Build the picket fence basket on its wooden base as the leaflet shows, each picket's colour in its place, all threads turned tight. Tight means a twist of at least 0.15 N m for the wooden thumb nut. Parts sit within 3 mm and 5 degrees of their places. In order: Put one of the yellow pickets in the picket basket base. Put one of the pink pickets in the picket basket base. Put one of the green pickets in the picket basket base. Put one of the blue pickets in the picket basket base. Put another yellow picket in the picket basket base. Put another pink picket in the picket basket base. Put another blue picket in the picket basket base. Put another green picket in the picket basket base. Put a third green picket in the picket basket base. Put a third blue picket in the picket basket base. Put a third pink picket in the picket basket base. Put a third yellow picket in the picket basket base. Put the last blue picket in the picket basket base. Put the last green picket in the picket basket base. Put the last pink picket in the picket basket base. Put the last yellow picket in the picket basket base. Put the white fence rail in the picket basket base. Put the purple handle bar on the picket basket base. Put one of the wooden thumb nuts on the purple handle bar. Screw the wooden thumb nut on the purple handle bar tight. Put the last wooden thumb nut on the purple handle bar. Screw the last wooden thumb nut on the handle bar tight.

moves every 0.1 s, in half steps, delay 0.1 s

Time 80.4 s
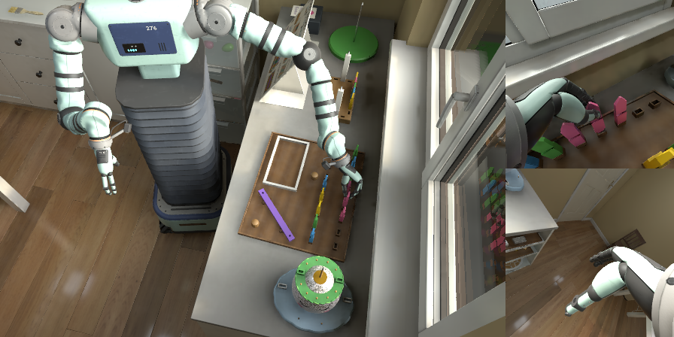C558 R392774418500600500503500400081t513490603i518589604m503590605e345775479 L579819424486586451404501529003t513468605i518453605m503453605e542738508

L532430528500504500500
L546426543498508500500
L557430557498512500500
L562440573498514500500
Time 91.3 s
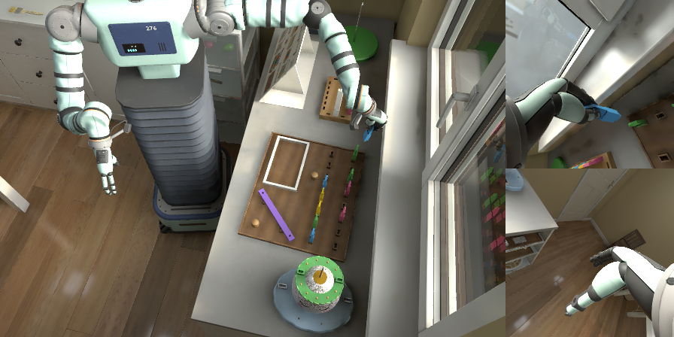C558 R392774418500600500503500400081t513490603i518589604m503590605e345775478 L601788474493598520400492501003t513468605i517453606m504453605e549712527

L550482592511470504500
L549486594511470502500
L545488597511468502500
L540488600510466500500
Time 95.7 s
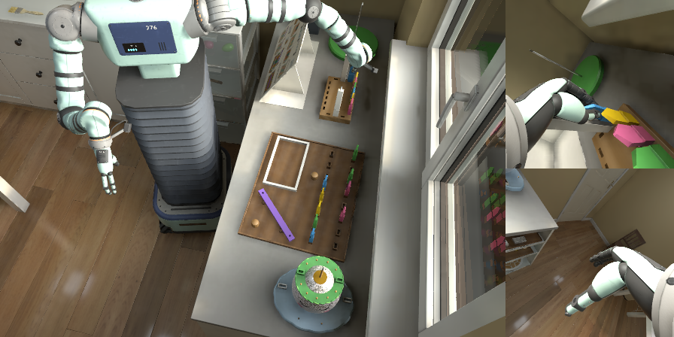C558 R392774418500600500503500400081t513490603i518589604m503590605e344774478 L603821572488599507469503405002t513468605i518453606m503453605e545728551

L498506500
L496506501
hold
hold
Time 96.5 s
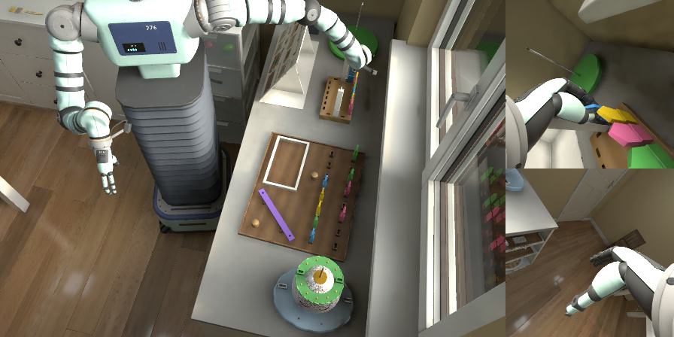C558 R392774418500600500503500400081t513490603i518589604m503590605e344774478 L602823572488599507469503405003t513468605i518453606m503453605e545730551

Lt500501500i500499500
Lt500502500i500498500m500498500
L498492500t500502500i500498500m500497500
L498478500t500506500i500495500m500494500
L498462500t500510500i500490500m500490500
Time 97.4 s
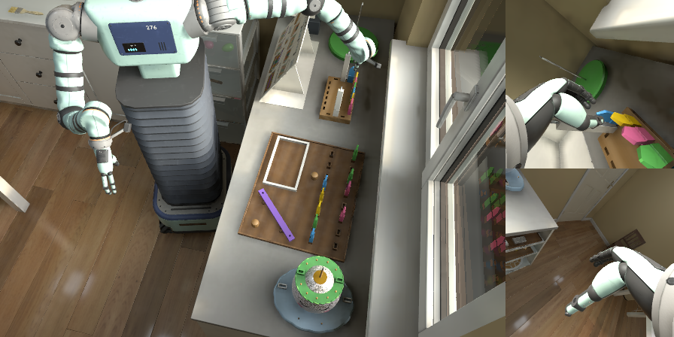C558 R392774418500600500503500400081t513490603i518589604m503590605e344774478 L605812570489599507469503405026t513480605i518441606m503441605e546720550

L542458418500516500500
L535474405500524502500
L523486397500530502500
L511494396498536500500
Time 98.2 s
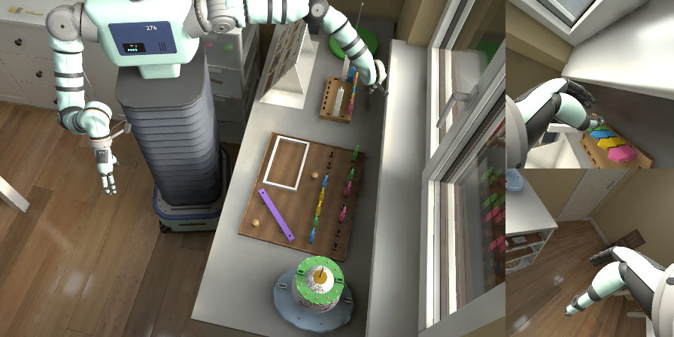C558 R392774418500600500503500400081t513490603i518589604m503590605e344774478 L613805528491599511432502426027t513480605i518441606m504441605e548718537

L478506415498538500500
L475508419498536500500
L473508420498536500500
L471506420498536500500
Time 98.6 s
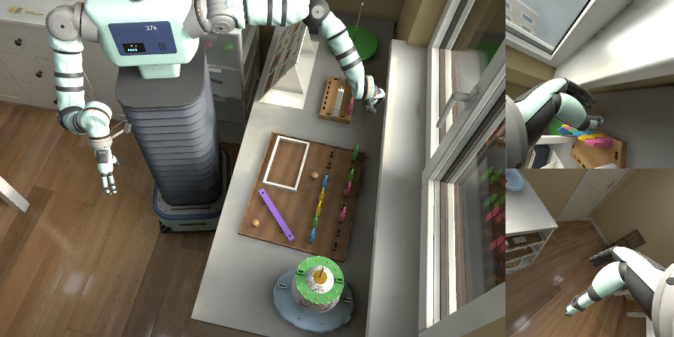C558 R392774418500600500503500400081t513490603i518589604m503590605e344774478 L609807509494599513414502449027t513480605i518441606m504441605e549718534

L471506422500538502500
L469506423500538502500
L466506419498536500500
L466506419498536500500
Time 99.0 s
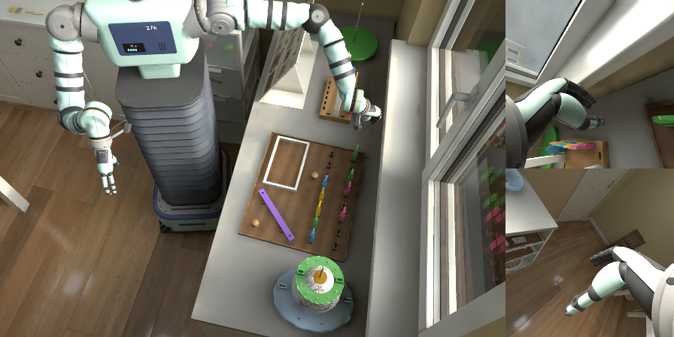C558 R392774418500600500503500400081t513490603i518589604m503590605e344774478 L603809491498599515403501476027t513480605i518441606m504441605e549721530

L464506418498536500500
L463506414498538500500
L462506408498538502500
L460506406498534502500
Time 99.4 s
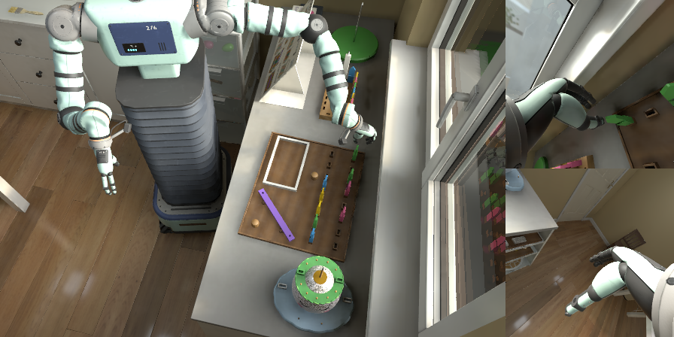C558 R392774418500600500503500400081t513490603i518589604m503590605e345775478 L595812471501599515400500504027t513480605i518441606m504441605e548727526

L460506410498530500500
L466508419498526500500
L473510440498518500500
L482510465498510498500
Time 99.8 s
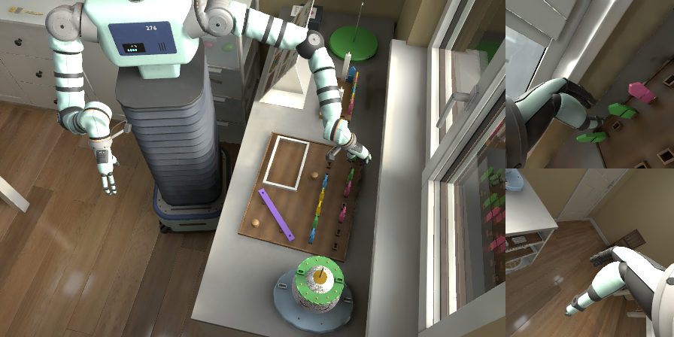C558 R392774418500600500503500400081t513490603i518589604m503590605e345775479 L588814452503599514403499526027t513480605i518441606m504441605e545735517

L493506485498506498500
hold
hold
hold
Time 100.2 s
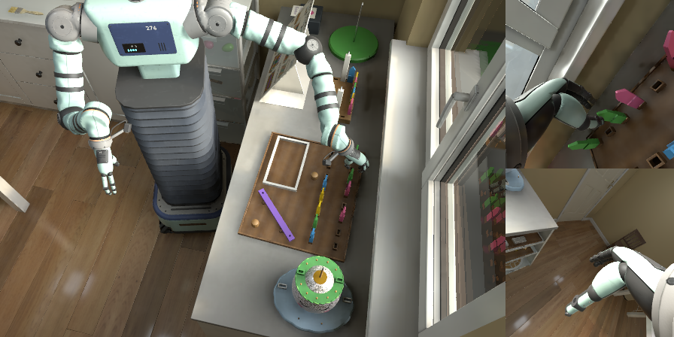C558 R392774418500600500503500400081t513490603i518589604m503590605e345775479 L586816448504599513404500529027t513480605i518441606m504441605e544738514

hold
hold
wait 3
L497514505t500493500i499506500m500505500
L497532505
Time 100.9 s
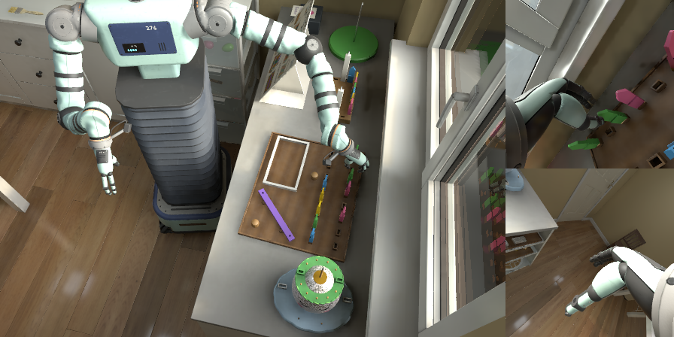C558 R392774418500600500503500400081t513490603i518589604m503590605e345775479 L586816448504599513404500529026t513480605i518441606m504442605e544738514

L497536503t500493500i500507500m500505500
L498530502t500493500i500507500m500506500
L498514500500500500500t500494500i500507500m500505500
L498502500t500494500i500507500m500506500
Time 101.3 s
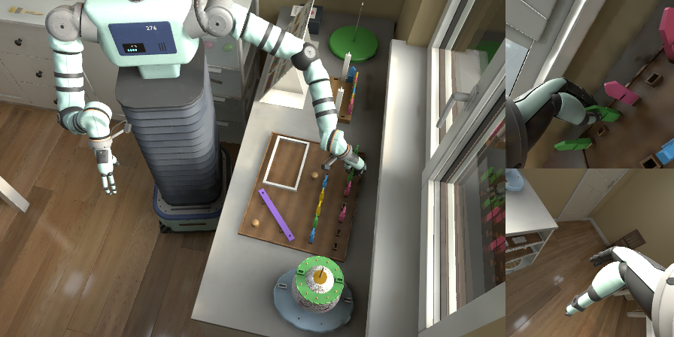C558 R392774418500600500503500400081t513490603i518589604m503590605e345775479 L586824449504599513404500529010t513471605i518450606m504449606e541744512

Lt500493499i500507499m500506499
L497496503t500498499i500502499m500506500
Lt500494498i500505498m500501499
Lt501489497i499507498m500501499
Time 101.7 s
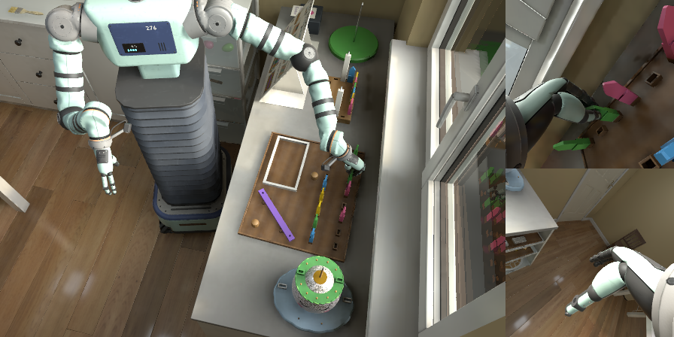C558 R392774418500600500503500400081t513490603i518589604m503590605e345775479 L586824449504599513404500529004t513470605i518453606m504454606e541744512

Lt501485495i499509497m500502498
Lt501485495i499510496
L498498502m500504498
L498496502
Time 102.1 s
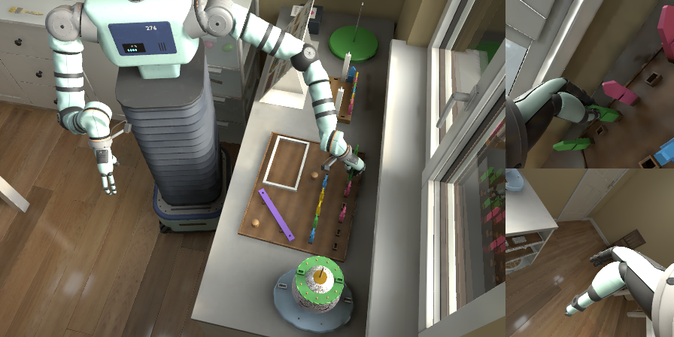C558 R392774418500600500503500400081t513490603i518589604m503590605e345775479 L586825449504599513404500529003t513468605i518454606m503452606e541744512

L497482503
L498468502500498500500
L498458502500494500500
L497452505500490500500e511470506
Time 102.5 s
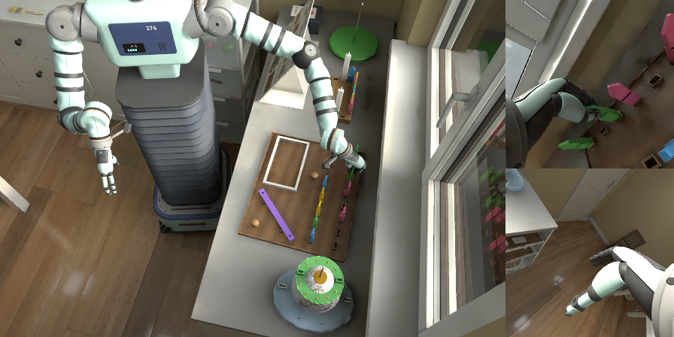C558 R392774418500600500503500400081t513490603i518589604m503590605e345775479 L586820449504599513404500528003t512468605i518454606m503453605e542742513

L493442514500484500500e516460509
L489434523500476500500
L487432535500470500500
L487436546500466500500
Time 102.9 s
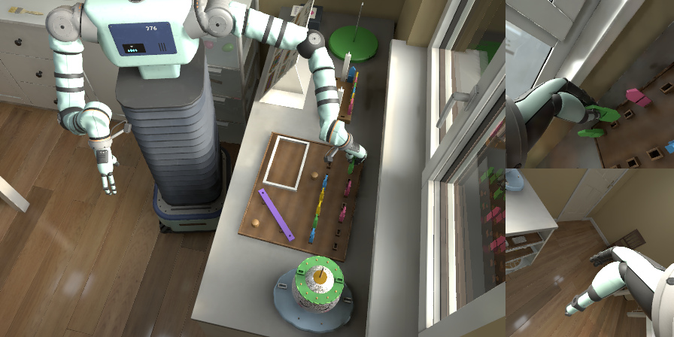C558 R392774418500600500503500400081t513490603i518589604m503590605e345775478 L585808452502599513401500513003t512468605i518454606m503452605e545734516

L491450555502464502500
L497464562502462502500
L502478565500462500500
L504488567500464502500
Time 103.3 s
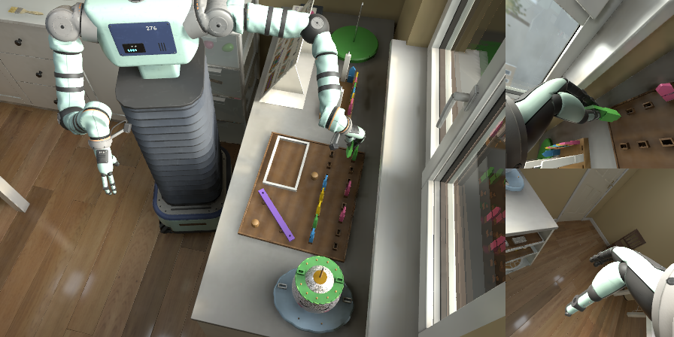C558 R392774418500600500503500400081t513490603i518589604m503590605e345775478 L583799464499599513401500486003t512468605i518454606m503452605e548723521

L505496564502464502500
L507502564502462500500
L509506563500462500500
L509508561500464500500
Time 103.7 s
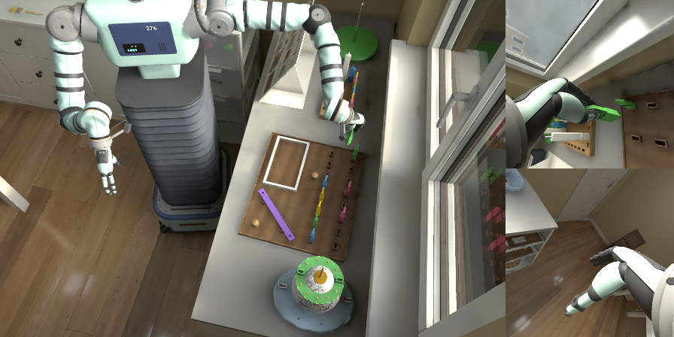C558 R392774418500600500503500400081t513490603i518589604m503590605e345775478 L585799478495599512409500459003t512468605i518454606m503452605e549718525

L509510561502464500500
L509510561502464500500
L509512561500464500500t503486495
L507514562500466500500
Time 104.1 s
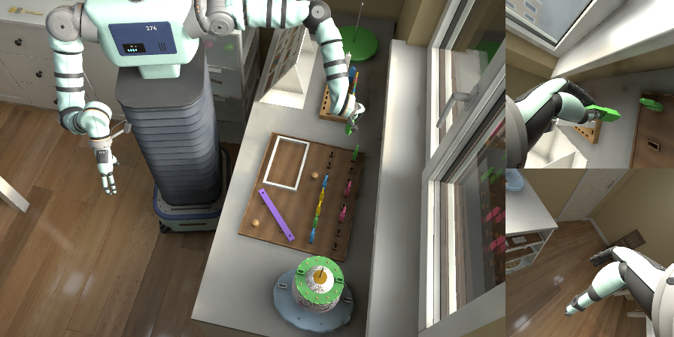C558 R392774418500600500503500400081t513490603i518589604m503590605e345775478 L587802491491599510424500436003t512468605i518454606m503452605e549716528

L505514562500466500500
L505514564500464500500
L506516568500464500500
L505518571500466500500
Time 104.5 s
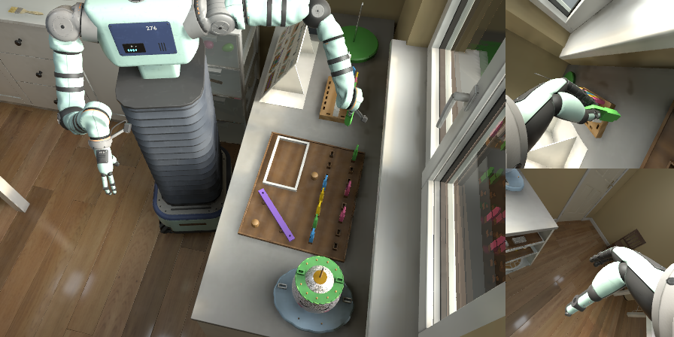C558 R392774418500600500503500400081t513490603i518589604m503590605e345775478 L589807505489599507444500417003t513468605i518454606m503452605e549715530

L502520569500468500500
L502520565502470500500
L501520555502476500500
L499520543500482500500
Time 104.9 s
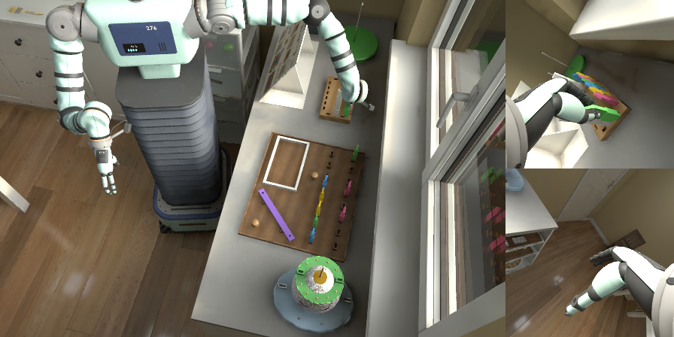C558 R392774418500600500503500400081t513490603i518589604m503590605e345775478 L590812520487599505466500406003t513468605i518454606m503452605e549717533

L496522529500488500500
L497522517500492500500
L497512507
L498500502
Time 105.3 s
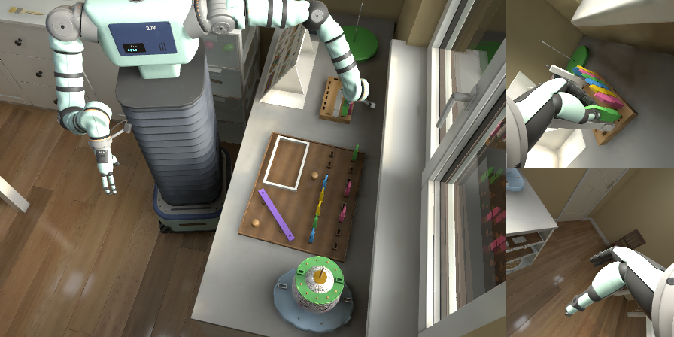C558 R392774418500600500503500400081t513490603i518589604m503590605e345775478 L590817525486599503474500403003t513468605i518454606m503452605e548722535

hold
hold
L496500501502498500500
L494504501503494497500
L494506499503492497500
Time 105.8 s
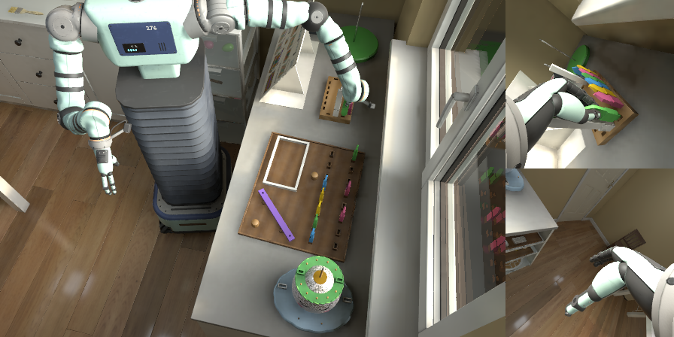C558 R392774418500600500503500400081t513490603i518589604m503590605e345775478 L590818525487599504475501403003t513468605i518454606m503452605e548723535

L496506501504492499500
L496506501
L496506501
L497508503
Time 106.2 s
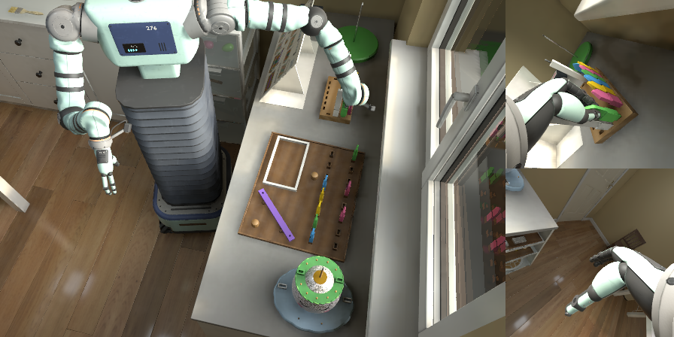C558 R392774418500600500503500400081t513490603i518589604m503590605e345775478 L589820525487599506479503402003t513468605i518454606m503452605e548726534

L498508502
L498508500
L498508500
L498506502
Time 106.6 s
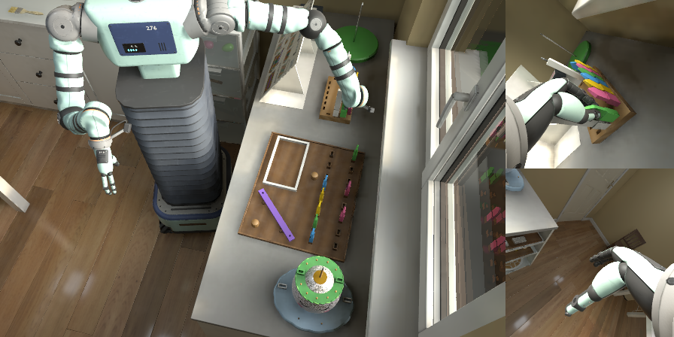C558 R392774418500600500503500400081t513490603i518589604m503590605e345775478 L589823525487599506479503402003t513468605i518454606m503452605e547729534

L497502503
hold
hold
hold
L498498502t501492498i499505498m500503499
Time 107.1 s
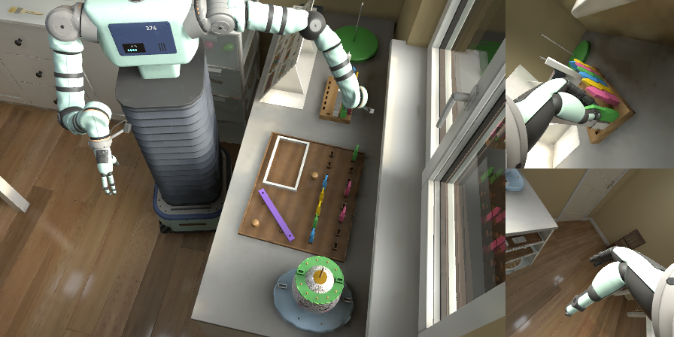C558 R391774418500600500503500400081t513490603i518589604m503590605e345775478 L589824525487599506479503402002t513468605i518454606m503453605e547730533

Lt500499500i500501500m500501500
L498496502t500501500i500499500m500499500
Lt500501500i500498500m500498500
Lt500502500i500498500m500497500
L498494500t500502500i500497500m500497500
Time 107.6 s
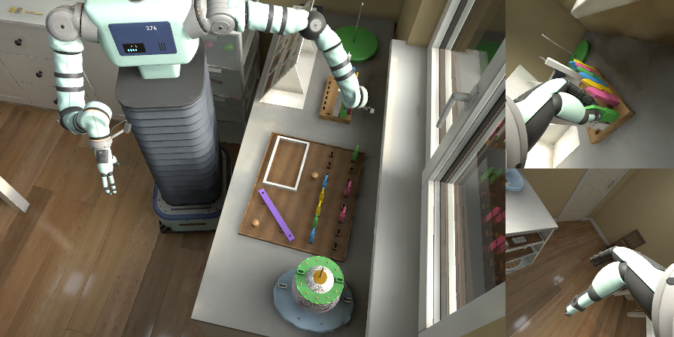C558 R392774418500600500503500400081t513490603i518589604m503590605e345775478 L589824525487599506479503402007t513470605i518452606m503451606e547730533

L498478500t500507499i500492499m500493499
L498462502t500510499i500490499m500490500
L502448500500508500500t500508499m500493500
L513442495500516502500
